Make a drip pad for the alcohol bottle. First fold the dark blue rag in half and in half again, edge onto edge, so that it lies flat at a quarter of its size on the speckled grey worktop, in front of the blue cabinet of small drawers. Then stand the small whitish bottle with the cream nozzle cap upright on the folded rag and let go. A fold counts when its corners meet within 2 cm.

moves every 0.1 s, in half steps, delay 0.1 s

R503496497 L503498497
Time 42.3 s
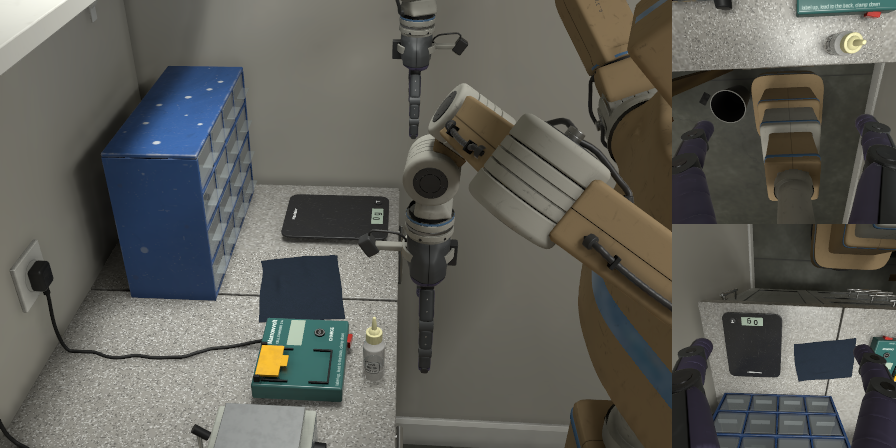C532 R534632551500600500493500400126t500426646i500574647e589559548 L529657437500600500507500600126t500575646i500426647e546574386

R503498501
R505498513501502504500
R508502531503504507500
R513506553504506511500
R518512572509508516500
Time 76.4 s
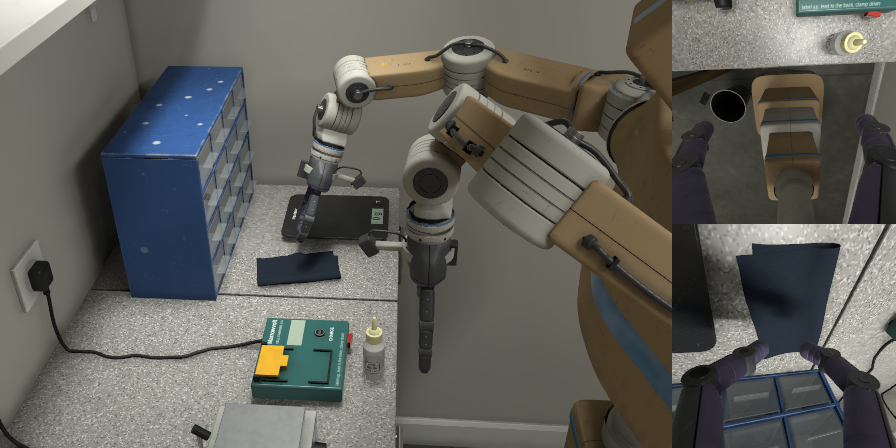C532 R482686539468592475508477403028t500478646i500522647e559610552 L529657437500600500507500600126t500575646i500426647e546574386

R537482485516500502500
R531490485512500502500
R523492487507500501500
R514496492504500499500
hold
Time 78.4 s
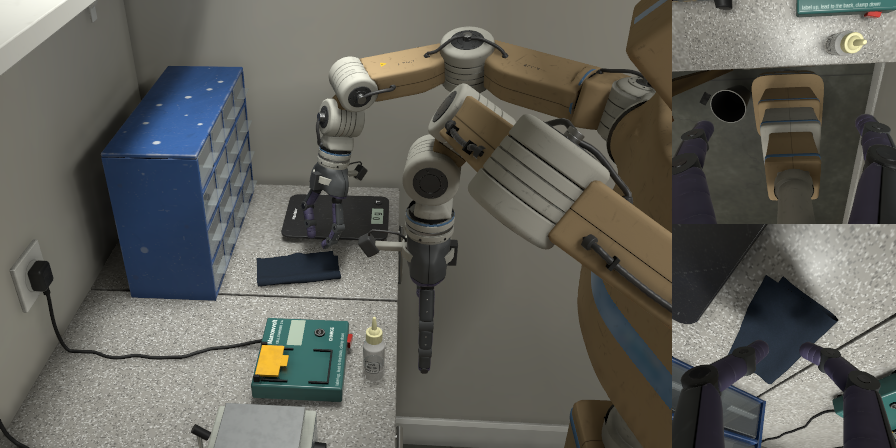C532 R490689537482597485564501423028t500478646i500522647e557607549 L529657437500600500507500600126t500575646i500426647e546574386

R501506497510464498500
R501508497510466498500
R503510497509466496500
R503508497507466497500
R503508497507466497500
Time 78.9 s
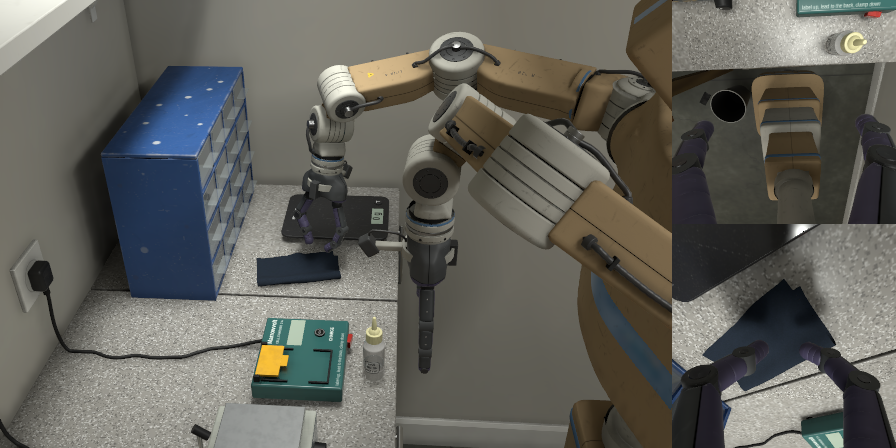C532 R490692537489599488586503448028t500478646i500522647e551607541 L529657437500600500507500600126t500575646i500426647e546574386

R503508497509468496500
R503508497509468496500
R503508497510466498500
R504510499510466498500
R504510499509466496500
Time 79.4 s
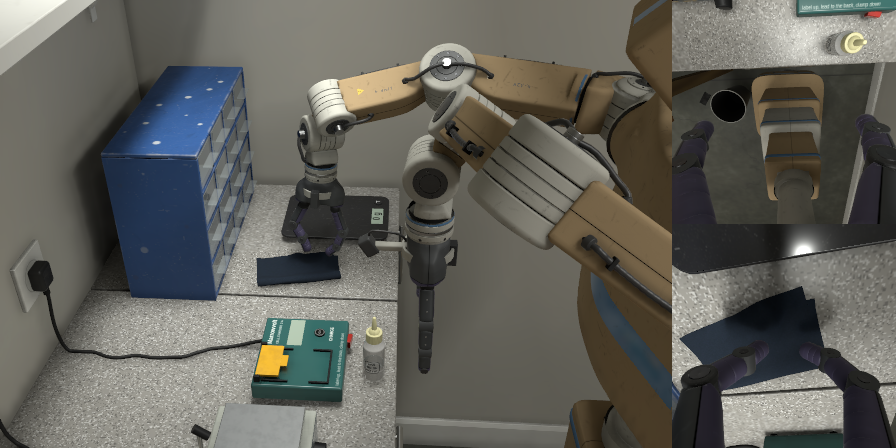C532 R489695537495600493597504478028t500478646i500522647e547608532 L529657437500600500507500600126t500575646i500426647e546574386

R505510496507466497500
R505510496508468499500
R506508498508474499500
R506504498506482498500
R506506498502490499500
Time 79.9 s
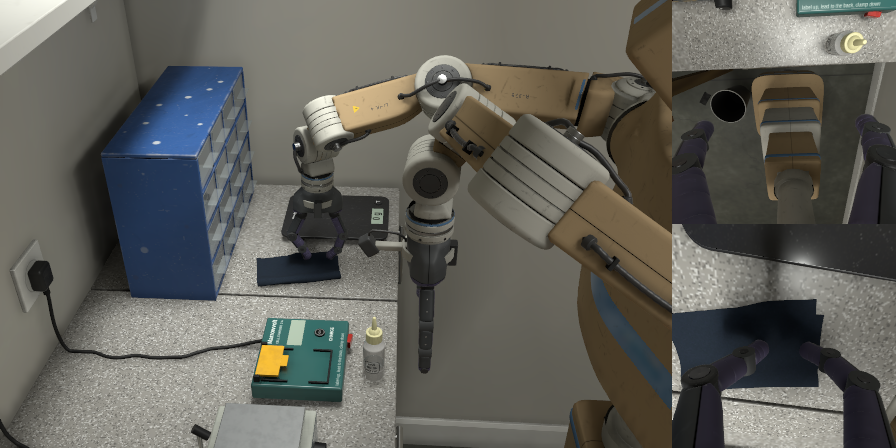C532 R489698537499600499600501505028t500478646i500522647e545610526 L529657437500600500507500600126t500575646i500426647e546574386

R505510496
R506510498
R506506498
R506504498
hold
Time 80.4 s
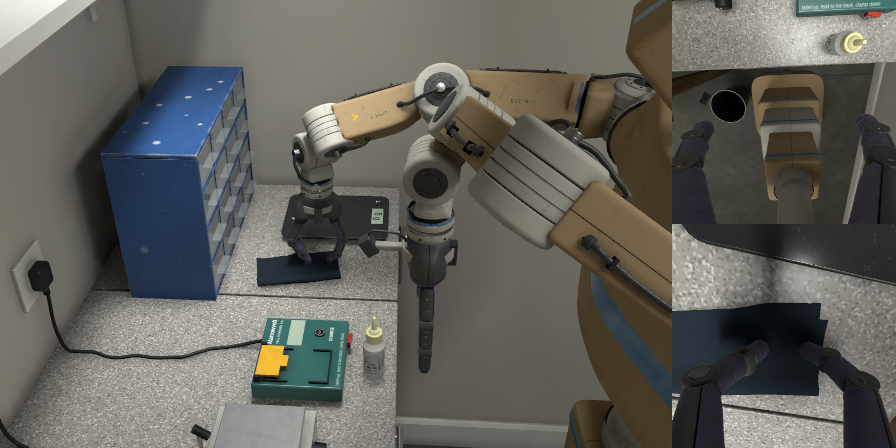C532 R489701537499600499600501508028t500478646i500522647e544613525 L529657437500600500507500600126t500575646i500426647e546574386

R506498493
R505498491
R506496489
R506496489
R506496489
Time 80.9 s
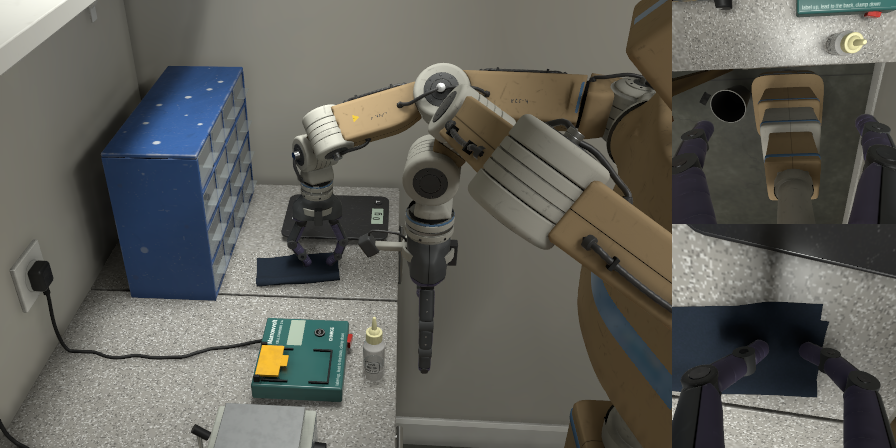C532 R489701536499600500600501508027t500478646i500522646e544613525 L529657437500600500507500600126t500575646i500426647e546574386

R506498489
hold
hold
hold
R506492498t500503499i500496499e498510490
R507488497t500509497i500488496e498510490
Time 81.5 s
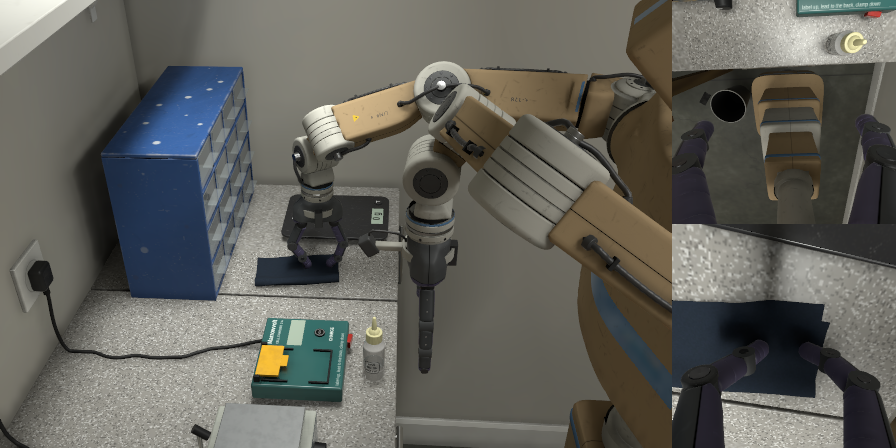C532 R489701535499600500600501508027t500478646i500522646e544612525 L529657437500600500507500600126t500575646i500426647e546574386

R510488494502502499500t500514495i500480493
R515492494t500512496i500482494
R519496493t500494502i500508503
R519498493t500489504e504500516
R513502495e501508504
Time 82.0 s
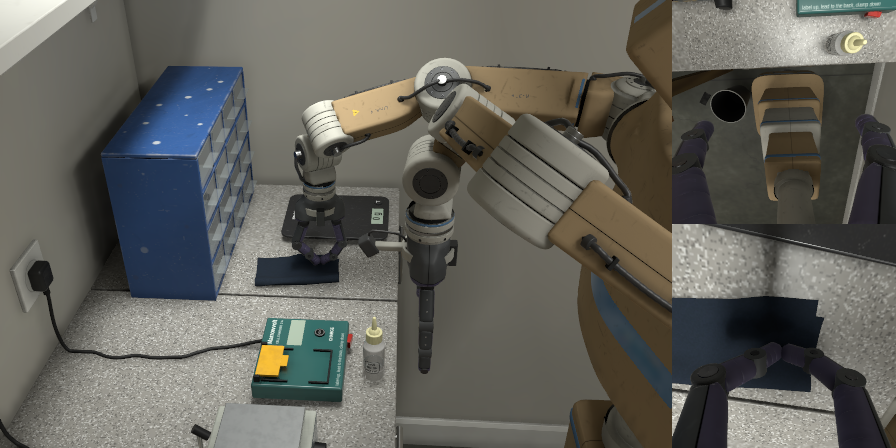C532 R491700534499600500600501507000t500489642i500506642e545611527 L529658437500600500507500600126t500575646i500426647e546574386

Re498510494
R506496498e496506491
Re497506493
hold
hold
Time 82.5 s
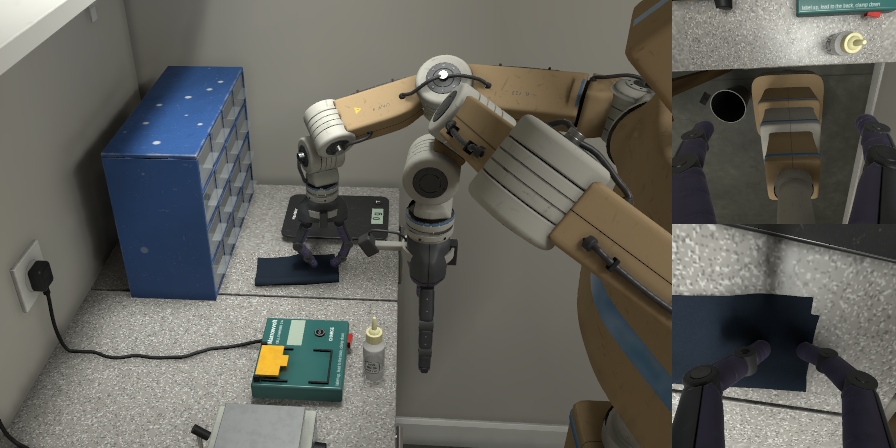C532 R492701534499600500600501507024t500479646i500519646e545612528 L529657437500600500507500600126t500575646i500426647e546574386

hold
R506498498
R506500498499500503500
hold
R506498498e497516493
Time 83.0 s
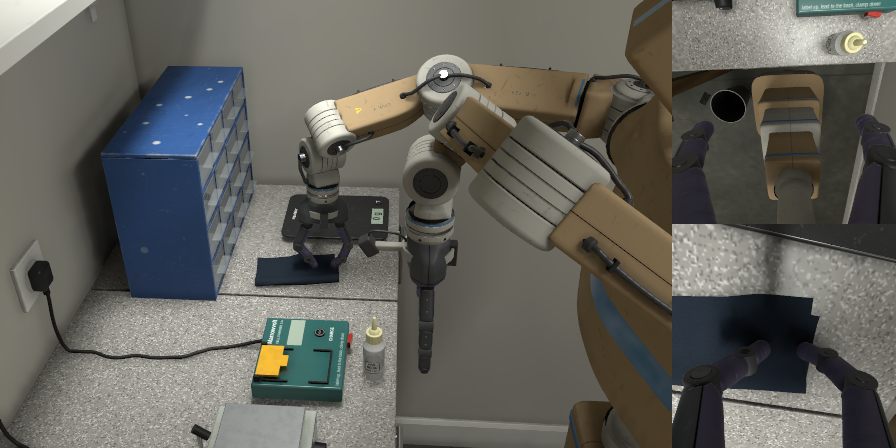C532 R492701534499600500600501507024t500479646i500519646e546612529 L529657437500600500507500600126t500575646i500426647e546574386

Re495518487
Rt500502499i500497499
Rt500508497i500488496
Rt500515495i500479492
Rt500517493i500476489
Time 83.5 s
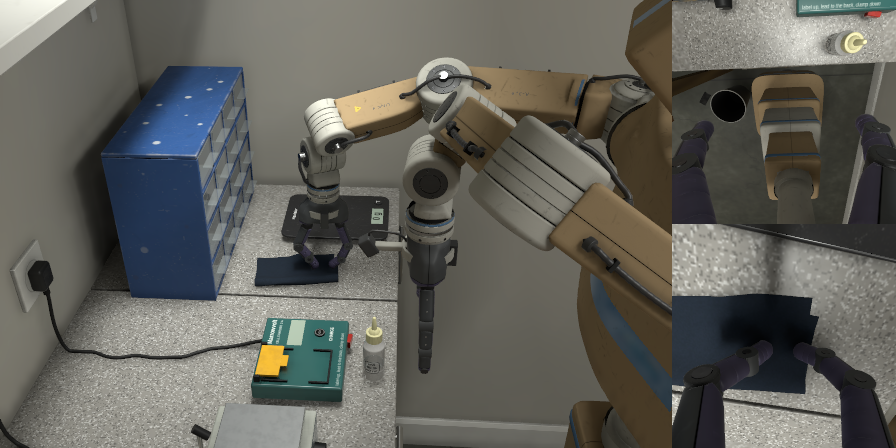C532 R492702534498600500600502507013t500484644i500513644e546613529 L529657437500600500507500600126t500575646i500426647e546574386

Rt500511496i500485494
Rt500492504i500513506
Rt500493504i500509506
Ri500511505
Rt500499501i500501501
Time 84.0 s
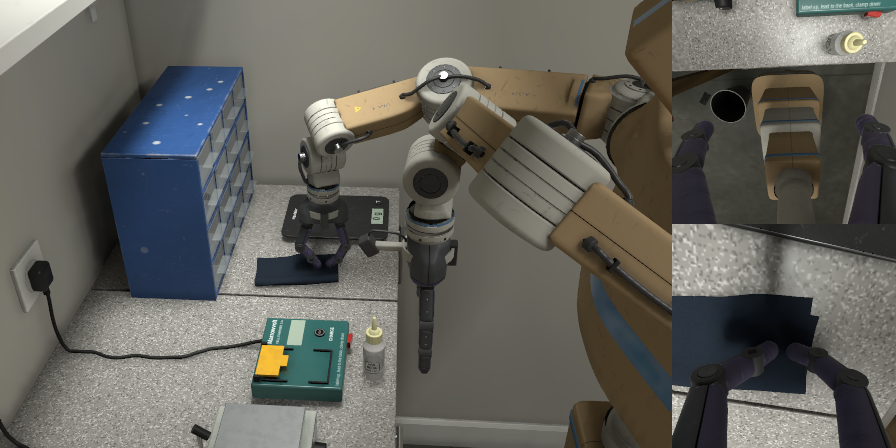C532 R492702534498600500600502507009t500485645i500511645e546613529 L529657437500600500507500600126t500575646i500426647e546574386

Rt500506498i500491497
Rt500512495i500482492
Rt500514494i500479490
Rt500514493i500480489
Rt500497503i500508504
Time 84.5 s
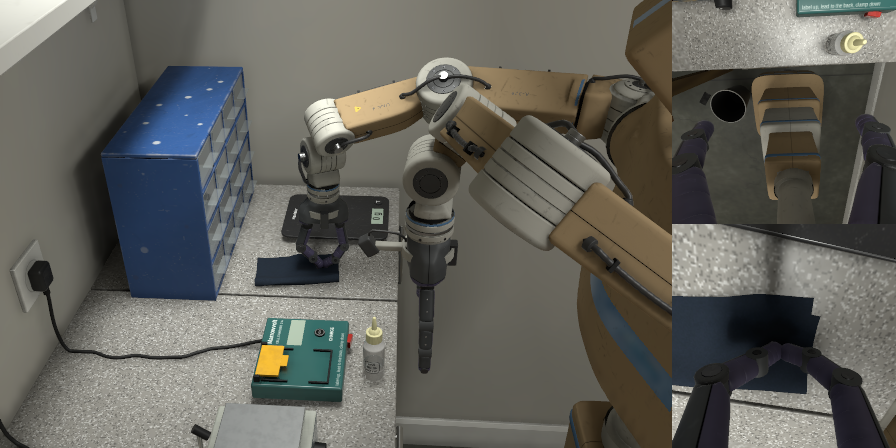C532 R492702534498600500600502507000t500492643i500503642e546613529 L529657437500600500507500600126t500575646i500426647e546574386

Rt500500501i500499501
Rt500499503i500506504
Rt500504498i500494498
Rt500499501i500503502
Rt500507497i500489496
Rt500502501i500499502
Rt500503501i500498501
Rt500503501i500497501
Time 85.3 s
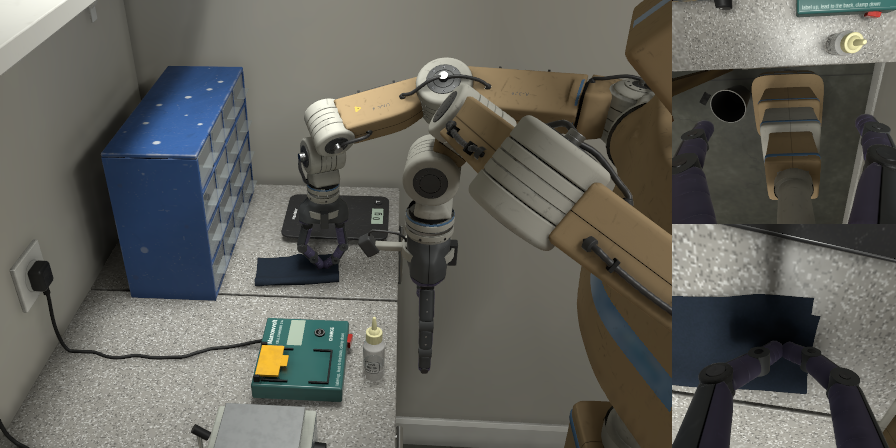C532 R492702534498600500600502507000t500492645i500505646e546613529 L529657437500600500507500600126t500575646i500426647e546574386

Rt500505500i500495500
Rt500506499
Ri500496498
R505496496t500517491i500477487
R507492497t500528482i500461472
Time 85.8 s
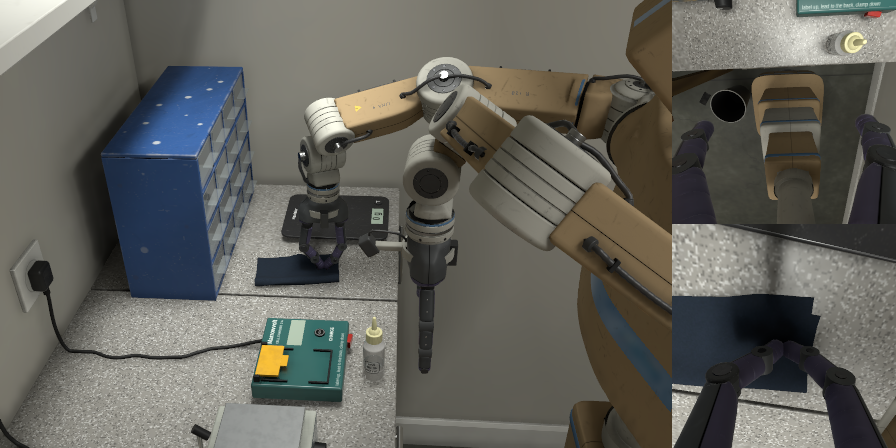C532 R492701534498600500600502507000t500493648i500505648e546613529 L529657437500600500507500600126t500575646i500426647e546574386

R512486497t500534476i500454461
R519484499
R522484500
R519488499
R512492497t500508497i500488494
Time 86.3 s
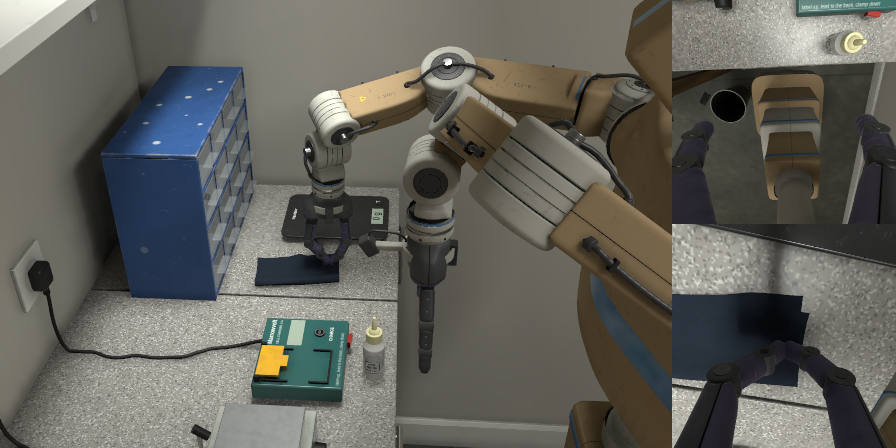C532 R494699534498600500600502507000t500495646i500505647e547610534 L529657437500600500507500600126t500575646i500426647e546574386

hold
R505496496t500509496i500487493
Rt500506497i500491495
Rt500505497
Rt500506496i500489494
hold
Rt500503498i500495498
R500496496t500502498i500496498
R491496493500508500500t500497499i500502499
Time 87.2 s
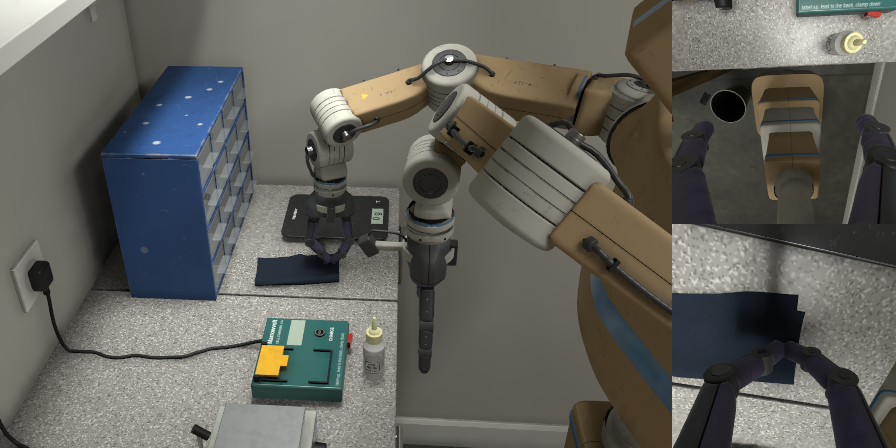C532 R495698534498600500600502507000t500494646i500506647e548610535 L529657437500600500507500600126t500575646i500426647e546574386

R481498490502514499500t500490500i500510500
R476500488502510499500t500486500i500515500
R473500487i500513501
R480500489t500495500i500507500
R491502493
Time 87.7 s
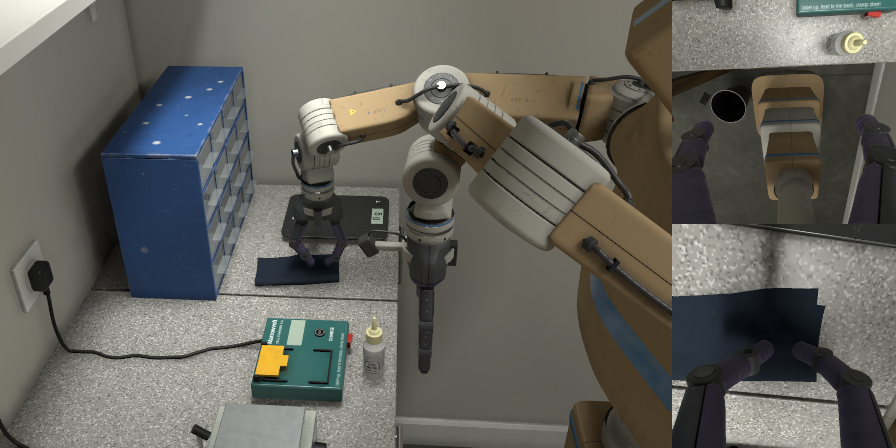C532 R489699532500600500600500501021t500480646i500518647e543615521 L529658437500600500507500600126t500575646i500426647e546574386

R501506497
R506508498
R506506498t500501500i500499500
R507504497
R516500496
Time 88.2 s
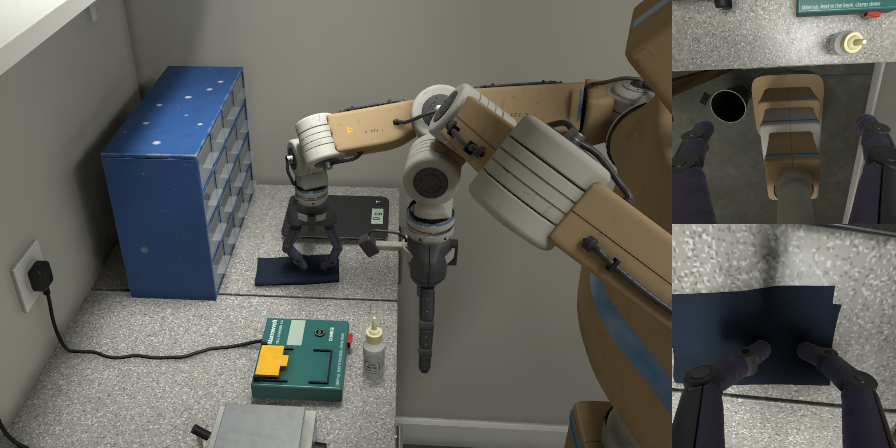C532 R487701531499600500600501501023t500480646i500520647e543619517 L529657437500600500507500600126t500575646i500426647e546574386

R526498496t500501500i500497499
R535498497t500506498i500491497e512478558
R542498496t500510497i500486495e517474575
R545496495t500508497i500489496
R547494494t500495502i500508503
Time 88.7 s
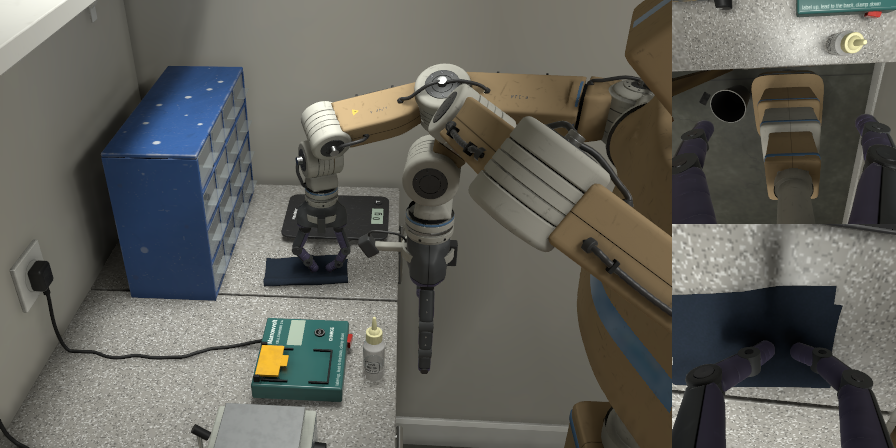C532 R492702531499600501600501501009t500485644i500511644e545614529 L529658437500600500507500600126t500575646i500426647e546574386

R549496493t500492503
R549496493
R545496495
R545496493e519488531
R547496494e521488530 Le500502504
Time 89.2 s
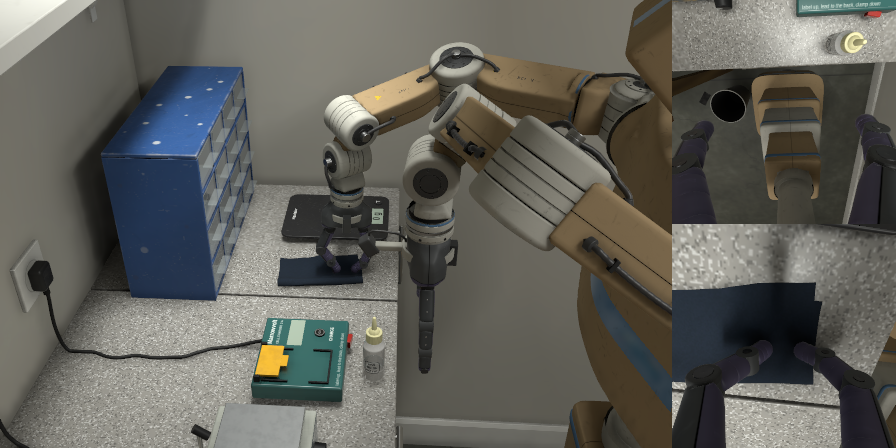C532 R504701530498600501600502501020t500481646i500517646e553611544 L529657437500600500507500600126t500575646i500426647e546574386

R547498494e519498527
R543498495e517498526
R545500495
R539496495
R533498495
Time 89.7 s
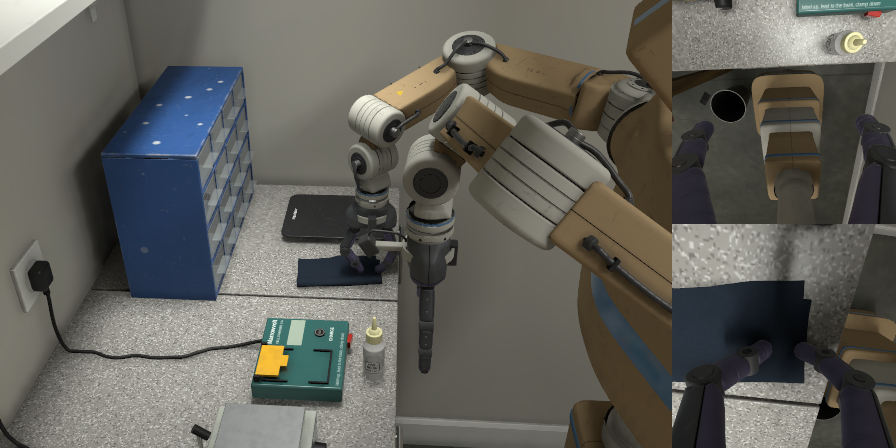C532 R515701529498600500600502501020t500481646i500517646e559609552 L529657437500600500507500600126t500575646i500426647e546574386

R525498497
R518498497i500502501
hold
hold
hold
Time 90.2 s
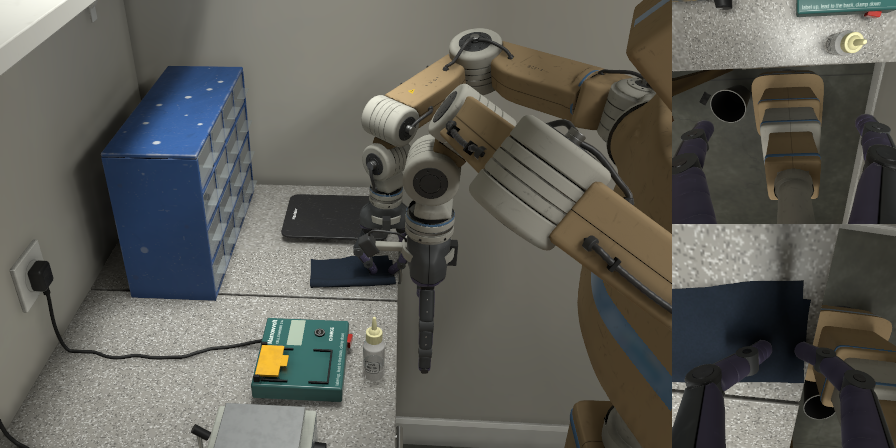C532 R520701529499600500600501501020t500481646i500518646e562610555 L529657437500600500507500600126t500575646i500426647e546574386

R505498496
R507498497i500503501
R510498498
R514498498
R518498497
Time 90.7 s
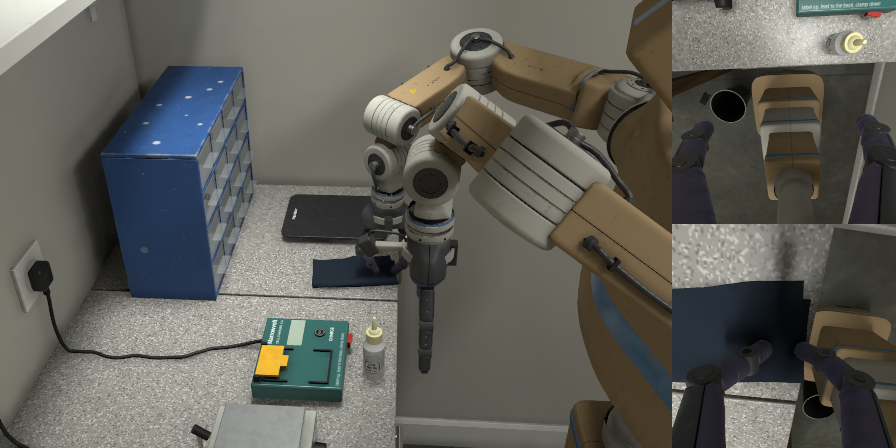C532 R521701529499600500600501501021t500481646i500518646e562610556 L529657437500600500507500600126t500575646i500426647e546574386

R518498497
R518498497i500503501
R517498495
R517498495i500499500
R516498498
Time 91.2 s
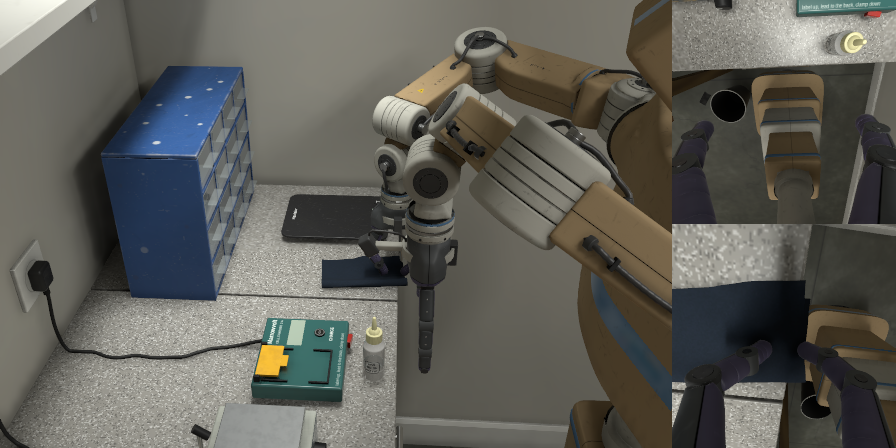C532 R526702528499600500600501501023t500481646i500520647e564610558 L529657437500600500507500600126t500575646i500426647e546574386

R514496497i500498499
R510496498
R507498497
hold
hold
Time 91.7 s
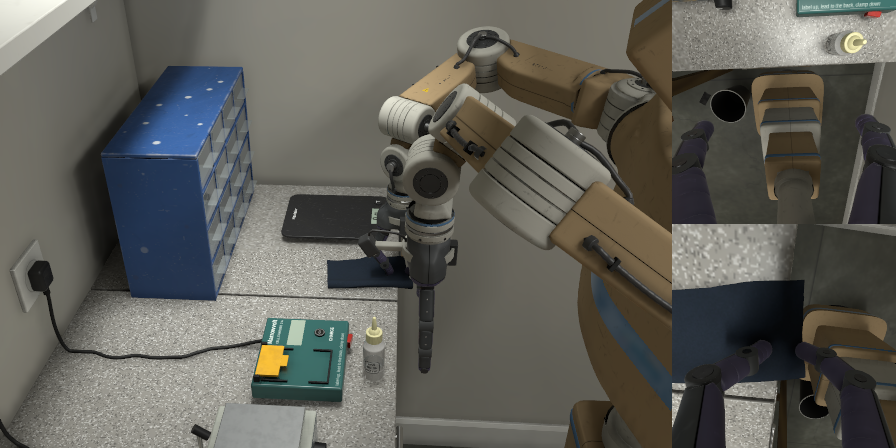C532 R528702528499600500600501501021t500481646i500518646e566610559 L529657437500600500507500600126t500575646i500426647e546574386

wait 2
R502492499
R502488499501500502500t500498500i500503500
R507488497499500509500
R512492497500498515500t500495500i500505500
R517498500501498523500
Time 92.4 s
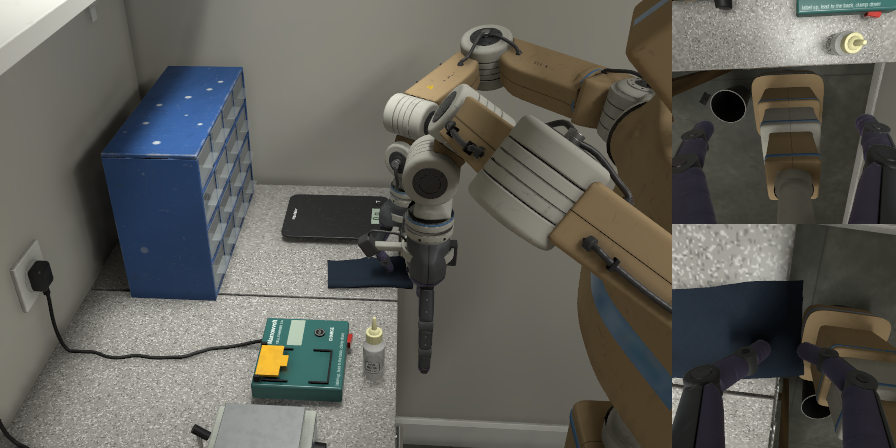C532 R529700528495600500600505501025t500479646i500520646e567609561 L529658437500600500507500600126t500575646i500426647e546574386

R521502498499498530500t500495500i500505500
R523504497499498535500
R520506496500498539500t500496500i500505500
R516510496499498539500i500503500
R511510496498498538500
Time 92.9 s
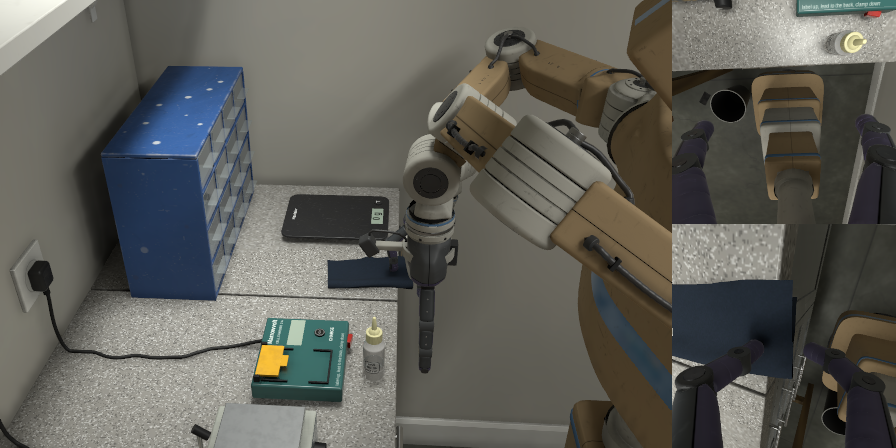C532 R532702528465594500594535503037t500473646i500527646e581613570 L529657437500600500507500600126t500575646i500426647e546574386

R505510496498498538500
R500510496498498538500
R499510496498498538500
R495506498498500538500
R491506504499500535500
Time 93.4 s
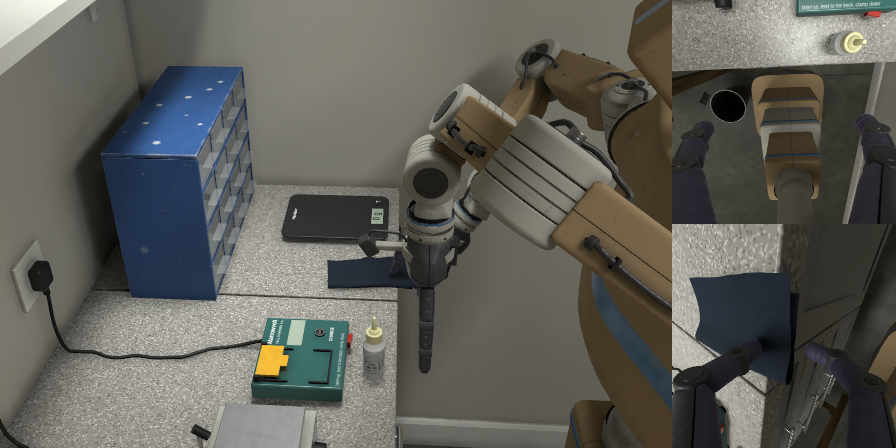C532 R532705527438578498578563503040t500471646i500528646e599622576 L529657437500600500507500600126t500575646i500426647e546574386

R490506506500500537500
R489504504501500534500
R491502504500500528500
R494500500501500519500
hold
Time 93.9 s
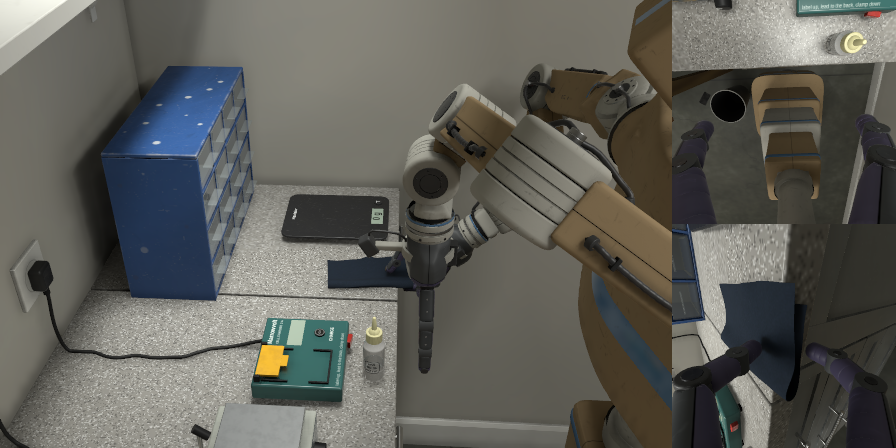C532 R529707529420560498560580502040t500471646i500528646e602632574 L529657437500600500507500600126t500575646i500426647e546574386

hold
hold
R501498497
Rt500501500i500499500
R500496496t500507499i500490498
R499494496t500505500i500495500
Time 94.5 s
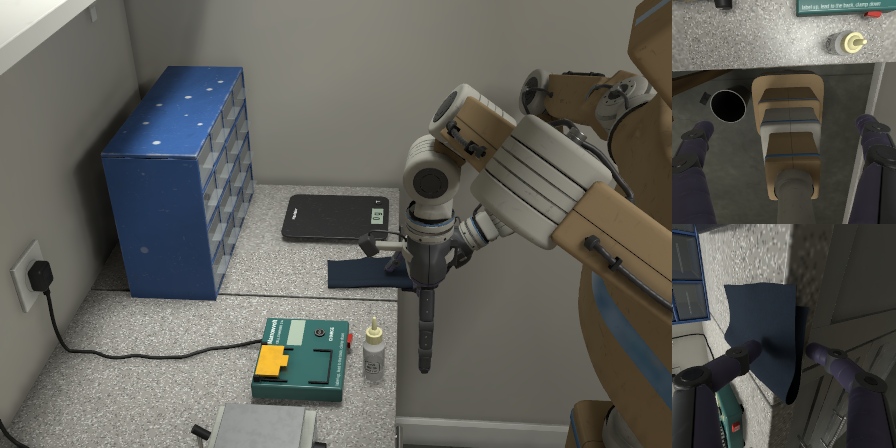C532 R529707529418558498558582503039t500472646i500527646e601634573 L529657437500600500507500600126t500575646i500426647e546574386

R499492496t500509498i500487497
R501492497t500500501i500501501
R504492499t500505499i500493499
R504492499t500499501i500503502
R503492497t500506498i500492498
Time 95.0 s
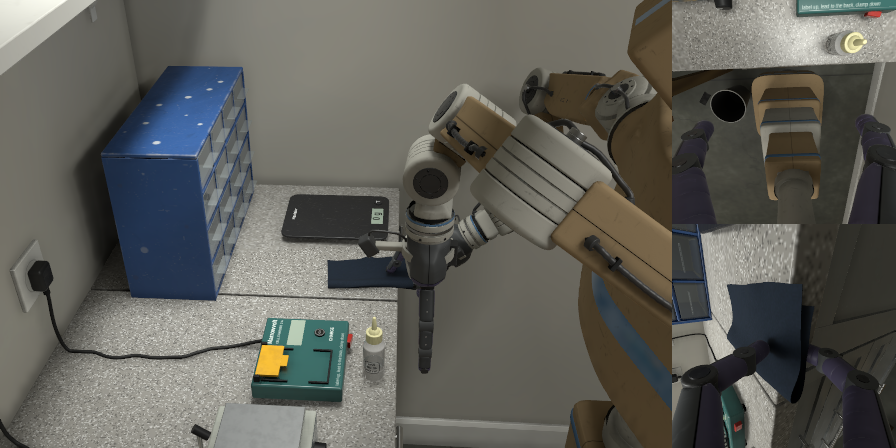C532 R528706529418558498558582503022t500480645i500518645e601634574 L529657437500600500507500600126t500575646i500426647e546574386

R505492496t500499501i500501501
R506492498t500503501i500498501
R506492498t500502501i500503501
R506492498t500504500
R506492498t500505500
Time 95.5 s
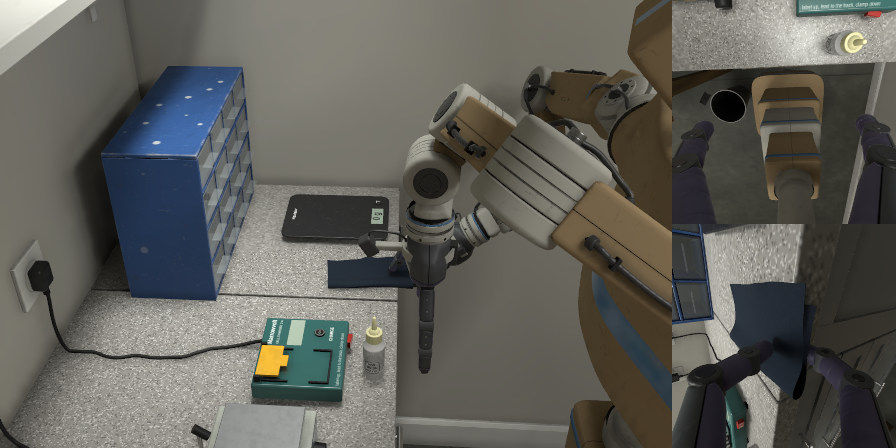C532 R529704529418558498558582503018t500483646i500517646e602633574 L529657437500600500507500600126t500575646i500426647e546574386

Rt500505500
R505494496t500502499i500496499
Rt500510496i500483494
Rt500504500i500496500
Rt500502501i500498501
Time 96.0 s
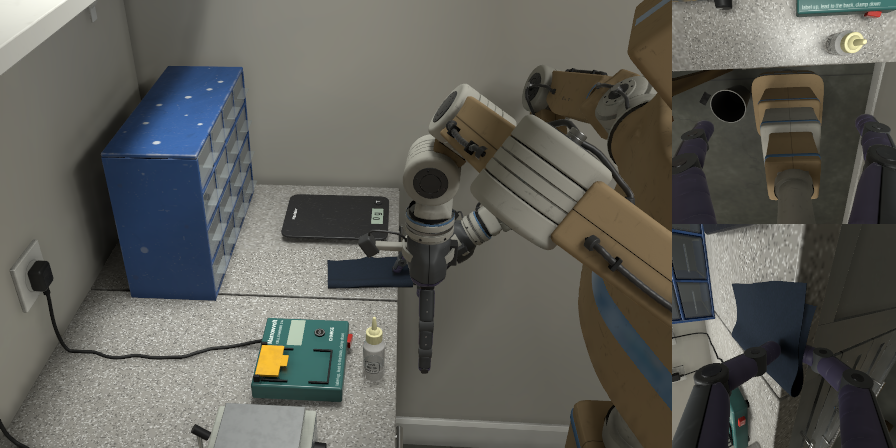C532 R529703528418558498558582503003t500491644i500511644e602633574 L529657437500600500507500600126t500575646i500426647e546574386

Rt500500502i500502503
Rt500503501i500498502
hold
Rt500505500i500495500
Rt500505500i500499500
